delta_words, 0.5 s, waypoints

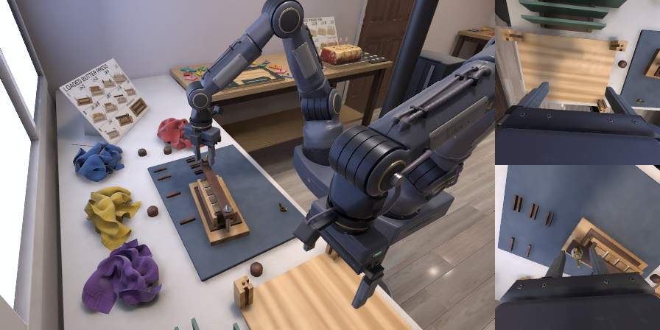R -134 547 797, 1 100 0, 88 -1 -48, 46. L 150 421 291, 0 100 0, -48 0 88, 110. Base. Camera 1486, 1 58 81, 100 -2 0

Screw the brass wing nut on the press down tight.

R right 40 up 10 away 8 ccw 5 L right 0 B500500500
